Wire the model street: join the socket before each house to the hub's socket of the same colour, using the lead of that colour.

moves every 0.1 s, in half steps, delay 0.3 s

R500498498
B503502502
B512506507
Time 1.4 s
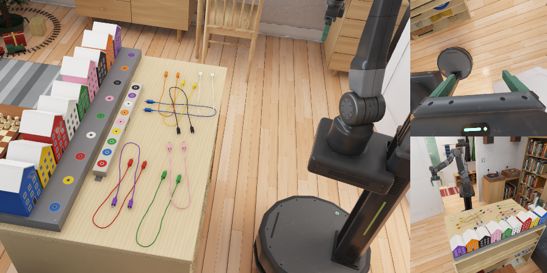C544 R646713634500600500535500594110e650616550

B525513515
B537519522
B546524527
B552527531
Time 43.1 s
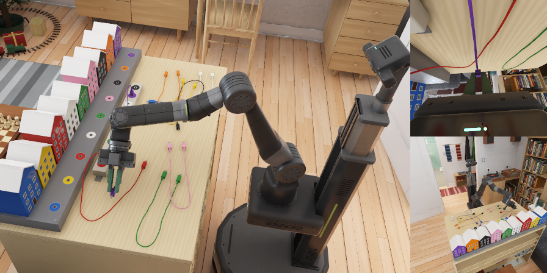C544 R448759449494570429600500491012e542692496

R498486624555482499500
R499498628556478501500
R501502629554476504500
R499502630550474505500
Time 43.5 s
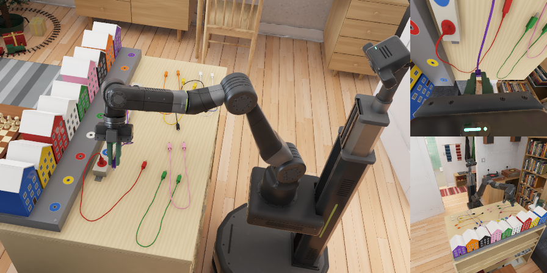C544 R448745467500591460600500500012e542692495

R500504631549472507500
R500504631547472510500
R502502631543472510500
R499502630540472513500
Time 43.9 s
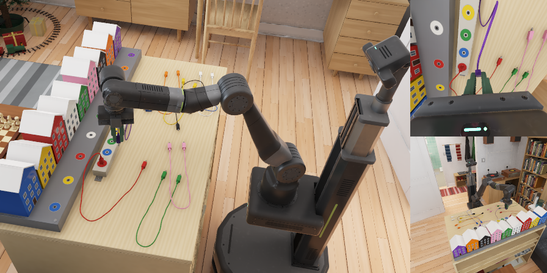C544 R447745494500600496598501518012e540693496

R499504630536470514500
R499502630534470515500
R500502631532472515500
R500504631530472516500
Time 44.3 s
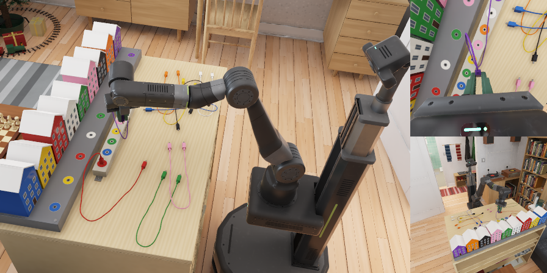C544 R447746521489596525593501537012e544690501

R499504630526472516500
R499502630524472517500
R499502630521470518500
R499502630518470516500
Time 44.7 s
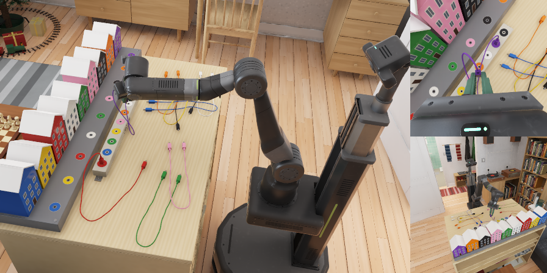C544 R446746548473587541583500555012e551685507

R499502630516472515500
R499502630514472515500
R501502627511472514500
R501500629511474512500
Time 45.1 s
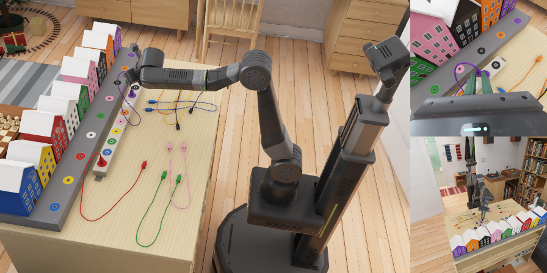C544 R445746575454576545570500571012e557683516

R499500628509476510500
R499500628506478509500
R500498625504482507500
R498500626503486505500
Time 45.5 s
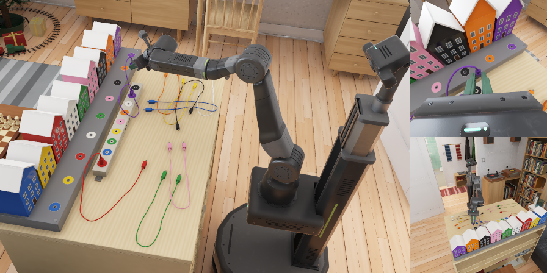C544 R445747603438568540555500584012e556685527

R491510621503488503500
R483522613503492503500
R475538588
R470548558500498502500
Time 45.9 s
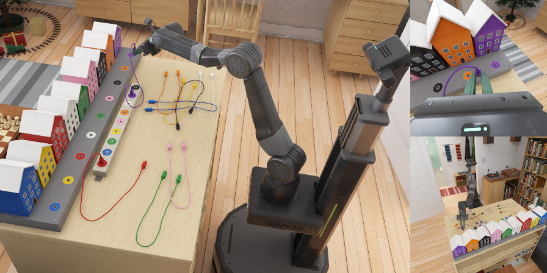C544 R444747630431564533544500590012e550693543

R474538529
R484522510
R494506499
hold
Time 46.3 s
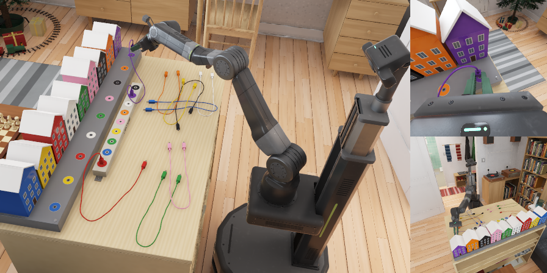C544 R438756647429563531541501591012e541706557

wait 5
R503498495
hold
R501496496
hold
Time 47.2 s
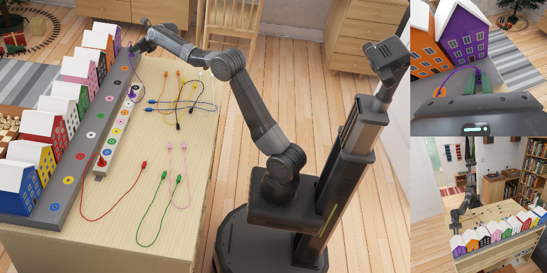C544 R437758648429563531541501591012e539709559

hold
R501496498494500481500
R503496497488500464500
R503502497491500471500
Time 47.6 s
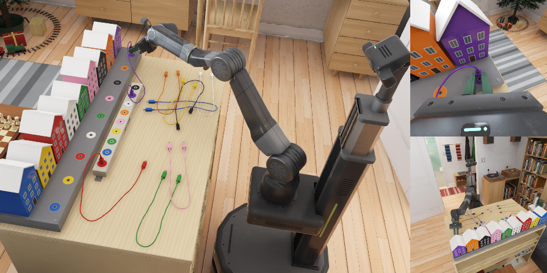C544 R437758648429563531541501591012e539709559

R505508497
R505506497
R504508499
R502514500
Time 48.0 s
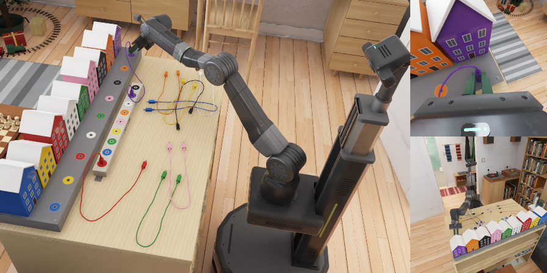C544 R437759647441576527541499591012e534716562

R501520498
R501526498
R501530498
R500530498
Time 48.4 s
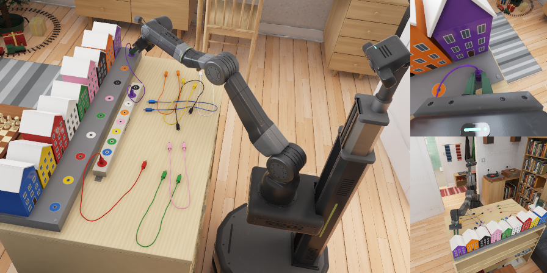C544 R437761647440575528541498591012e534716561

R500522498
R499508496
R499498496
R501494496
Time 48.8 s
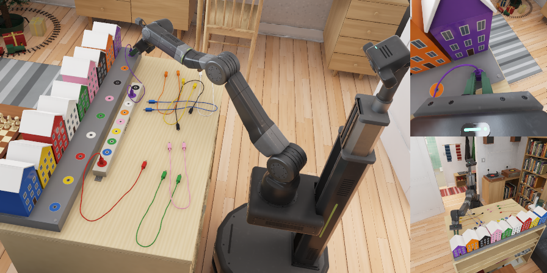C544 R437762647439574528541498591012e534715561

hold
hold
R501496498500500500512
hold
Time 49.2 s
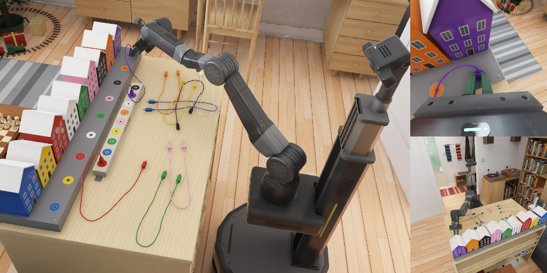C544 R437762648441576527541498591012e534716562

hold
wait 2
R501498498
R505492497
R515482492
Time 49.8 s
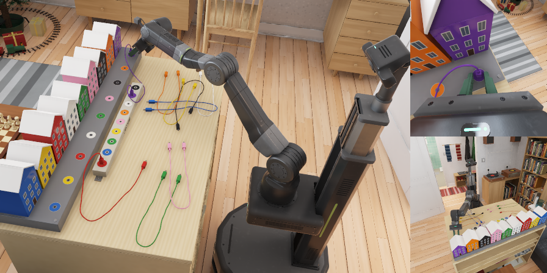C544 R437762647441576527541498591024e534716562

R530468479
R546454461502498500500
R557452435504490493500
R563468409509478486500
R563486391515462476500
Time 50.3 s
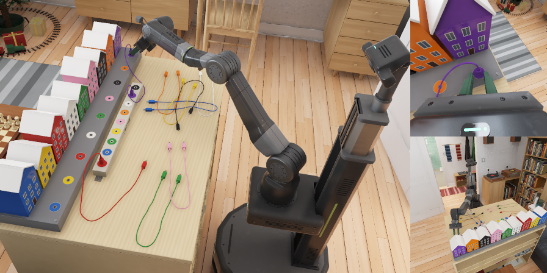C544 R440759646441576527541499591024e536712560

R561494383521448468500
R557498384524436464500
R557500382523428460500
R559498382522424460500
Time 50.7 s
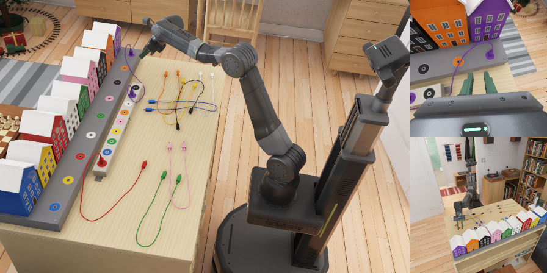C544 R453752628444580524525489596024e549695547

R557498382520420462500
R557498382518418463500
R557500382516416463500
R559500382513416466500
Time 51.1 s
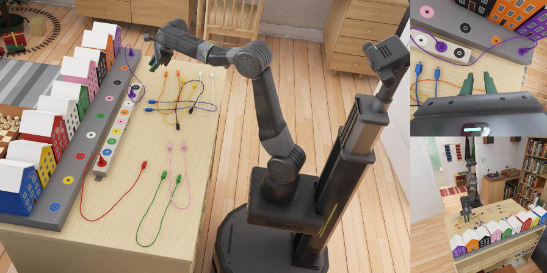C544 R465752604458590514471472592024e558686534

R559498384509416467500
R559498384507416470500
R557500382503420470500
R555506385500434475500
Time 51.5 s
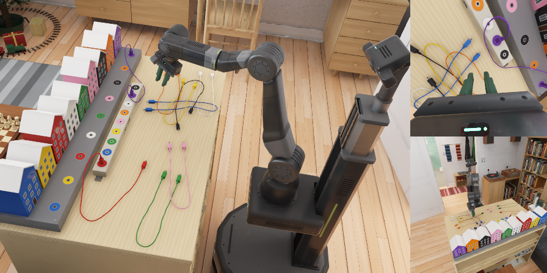C544 R477752579476597506419477554024e566680524

R554520389498450482500
R545538410497468488500
R528556444499484494500
R513554474
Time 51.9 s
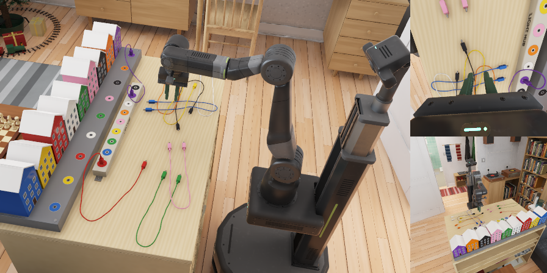C544 R489753555495600501400495501024e574677515

R504536491
R501516498
hold
hold
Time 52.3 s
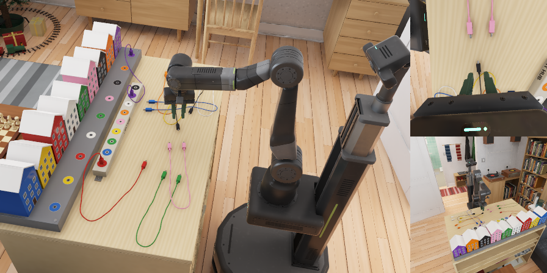C544 R496763542500600501401500485024e579676512

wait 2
R500500500500498500500
R500500502
R500500502500500500500
hold
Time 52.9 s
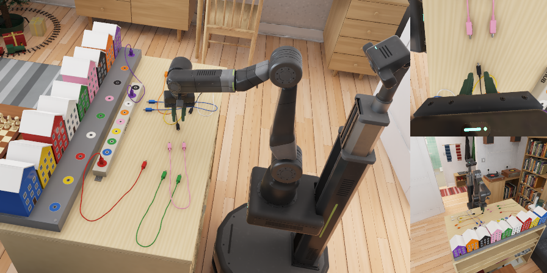C544 R496765541500600500401500486024e578676512

hold
R500506500
R500518502
R500534502
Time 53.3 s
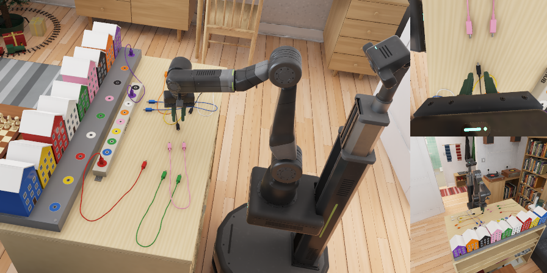C544 R496765542500600500401500485024e578676512

R502542501
R502538501
R500526500
hold
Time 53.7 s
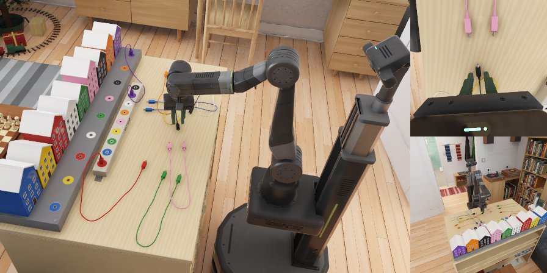C544 R495770542500600500401500485024e576676512

R502502500
hold
R502498500500500500476
hold
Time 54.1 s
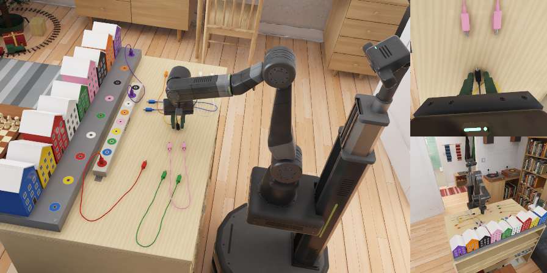C544 R495775542500600500401500485024e574677512

hold
hold
hold
hold
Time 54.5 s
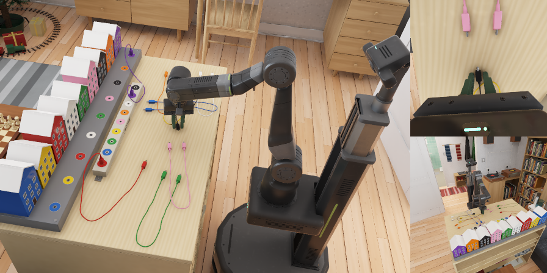C544 R495775542500600500401500485012e574677512

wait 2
R499488502
R493476504500502500500
R475464514500518500500
R460460524500536500500
R458468530500556500500
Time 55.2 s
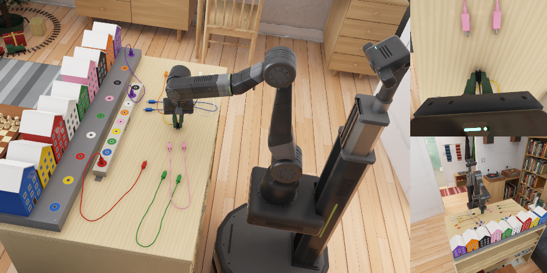C544 R495773542500600500401500485012e574677512

R462478531500572500500
R470488532500578500500
R476492530500578502500
R480494527500578502500
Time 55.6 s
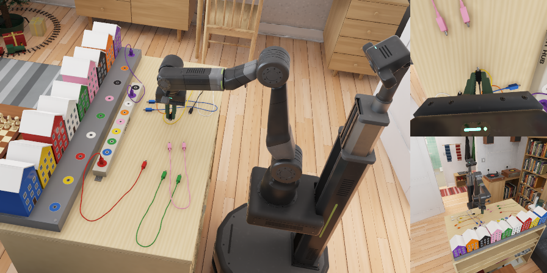C544 R487766547500600500401500517012e569678514

R480494529500578500500
R481496531500578500500
R481498531500578500500
R484498530500578500500
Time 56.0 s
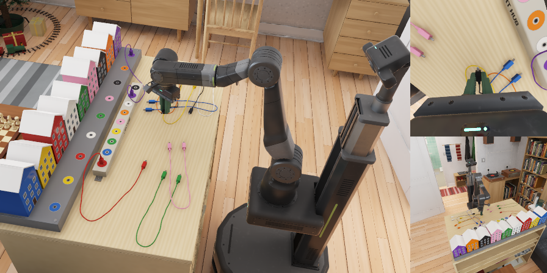C544 R481765554500600500427500568012e564680517

R487500534500578500500
R492500535502578500500
R494502534500578500500
R498502535500578500500
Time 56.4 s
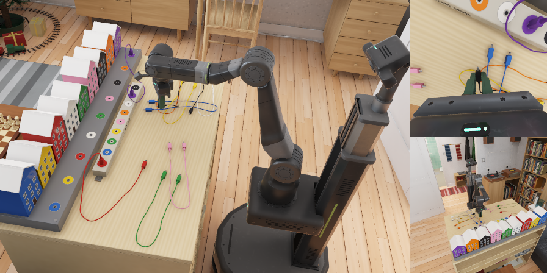C544 R478765560500600500469500595012e558683520

R502504534500578500500
R504506536500578500500
R506506536500578502500
R508506535502578500500
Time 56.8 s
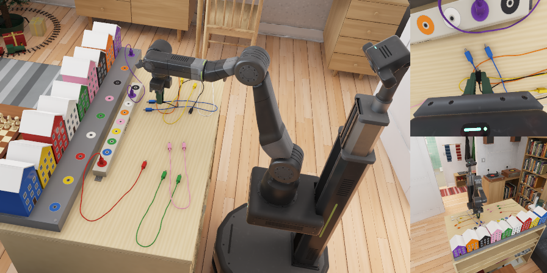C544 R476765569500600500533500594012e555685524

R510506535502578500500
R513510538500578500500
R516512543500576500500
R524518550500564500500
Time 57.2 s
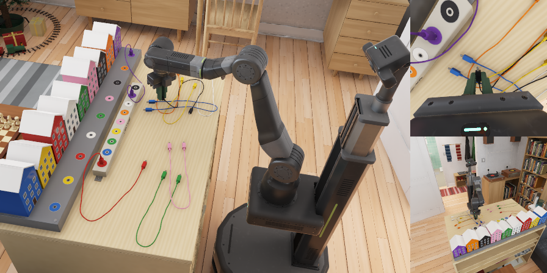C544 R477767576500600500579500561012e553686527

R529526553500548502500
R521528538500528502500
R510524518500510500510
R505512505502500500507
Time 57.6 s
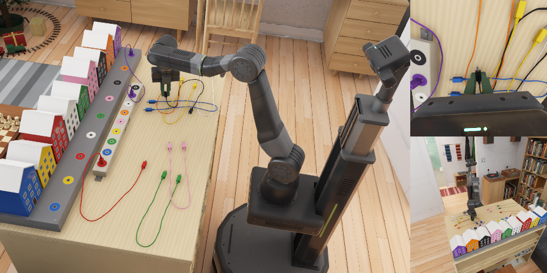C544 R481771586500600500599500515012e552688532

hold
R501498498500500500500
hold
hold
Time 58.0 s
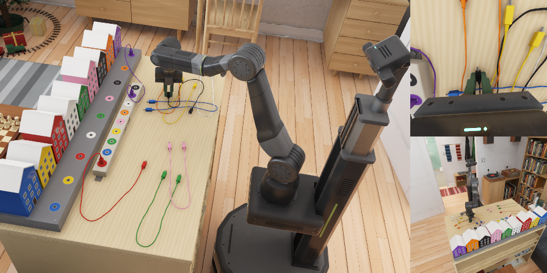C544 R483775591500600500600500507012e552689535

hold
hold
hold
hold
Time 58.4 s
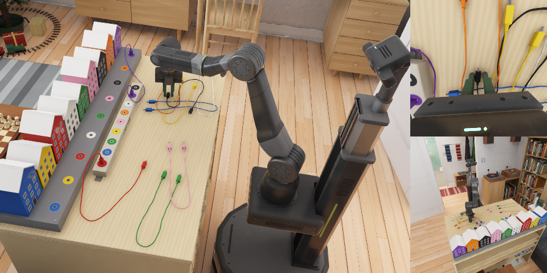C544 R483775591500600500600500506019e552689535

R503498497
hold
R501498498
hold
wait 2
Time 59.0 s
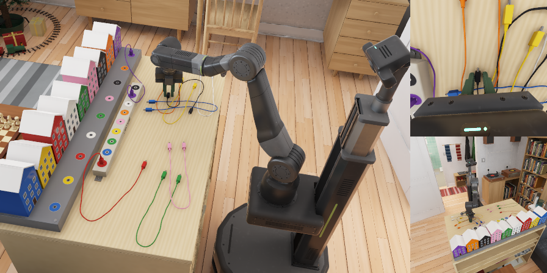C544 R483775590500600500600500506019e552689535

R501484498500500500505
R502468500500496500500
R508452500502478500500
R515444505506456499500
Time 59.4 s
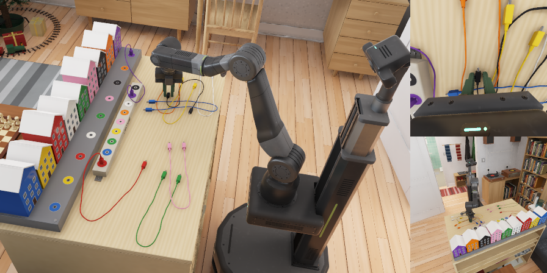C544 R483775590500600500600500506019e552689535

R520450508507432496500
R525464509509418494500
R525478511508412492500
R527484512510410491500
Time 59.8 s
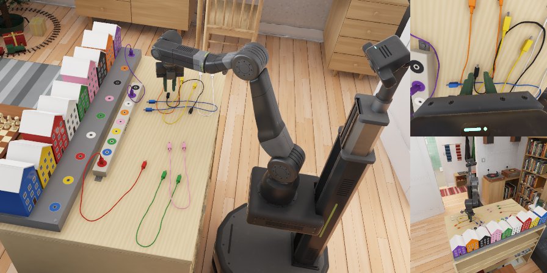C544 R484766591500600501597499523024e555687533

R527488512509410488500
R530490514511410485500
R530492514512412483500
R530492514514412480500
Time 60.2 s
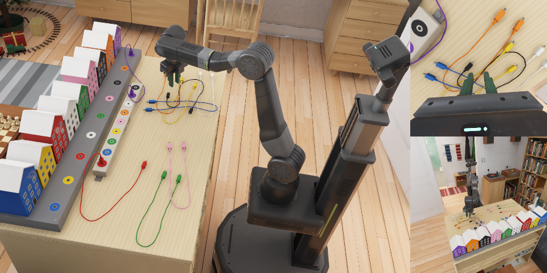C544 R489761593502600509565492575024e559685531

R527496512515414476500
R526498515516414472500
R526498515515416468500
R528498514517418465500
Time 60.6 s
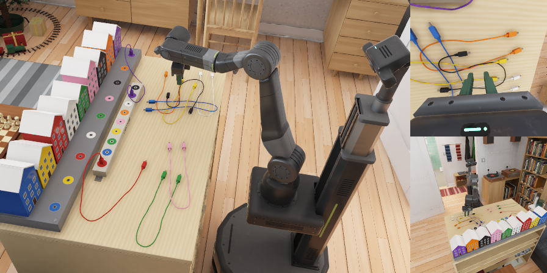C544 R495759597505598520504480598024e563682529

R527498512518420461500
R526500513519424457500
R528504516524430453500
R533506519532440452500
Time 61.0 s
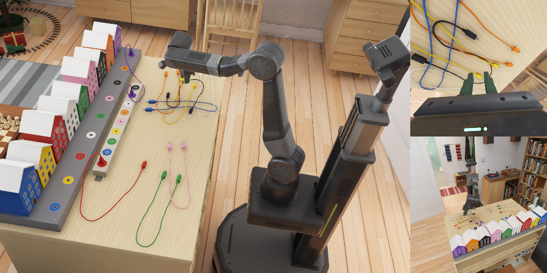C544 R501759600510593536442476578024e566681526

R531514519540462460500
R525524519541482472500
R515522513525492486500
R506514507511498495500
